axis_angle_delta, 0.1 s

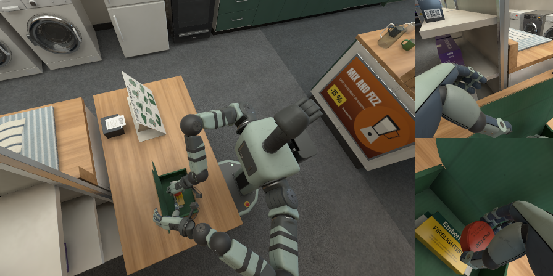R 473 7 120, 1 -1 -100, 100 1 1, 52, tips 13 10 105, 17 76 107, 3 73 105, -11 71 102. L 531 97 355, 6 -69 -72, -100 0 -8, 68, tips 13 1 104, 18 -79 105, 3 -80 105, -11 -80 102. Base. Camera 466 184 1197, -21 -37 -91, -94 32 9

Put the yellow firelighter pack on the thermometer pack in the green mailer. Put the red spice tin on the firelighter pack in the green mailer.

right position: 0.0 0.0 0.1; rotation: -0.37 -0.84 0.39 0.1; gripper: 3.7; thumb: 0.0 1.2 -0.1; index: 0.0 0.1 0.0; middle: 0.1 -1.0 -0.1; ring: 0.0 0.0 0.0
left position: 2.9 0.3 -0.3; rotation: -0.98 -0.20 0.02 6.5; gripper: 6.8; thumb: 0.0 0.0 0.0; index: 0.0 0.0 0.0; middle: 0.0 0.0 0.0; ring: 0.0 0.0 0.0
base: 0.0 0.0 0.0
